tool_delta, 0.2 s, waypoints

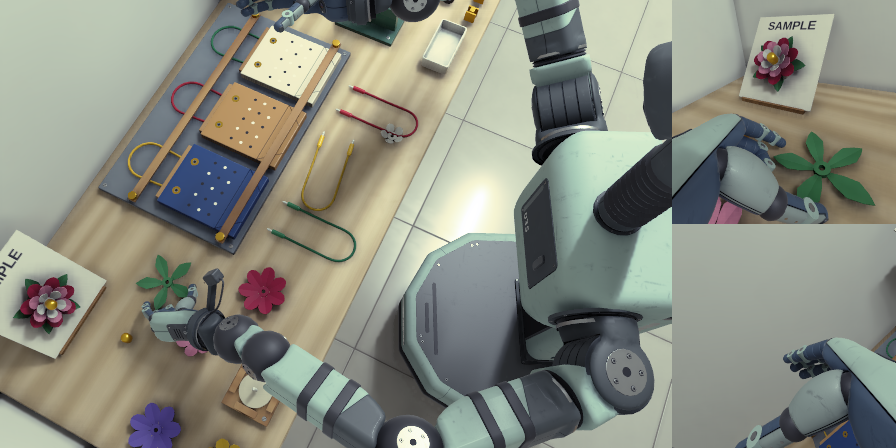R -98 584 513, -81 -9 -58, -57 32 75, 81, tips 13 -10 103, 18 89 104, 3 90 105, -11 90 102. L -285 936 212, -27 71 66, 93 1 37, 46, tips 13 0 105, 13 -80 106, 6 -37 62, -8 -33 55. Base. Camera 945, 0 94 35, 100 0 0

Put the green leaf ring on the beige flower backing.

R500500500500500500500 L494501508500500500501t500503499i500498499m500500501r500500501
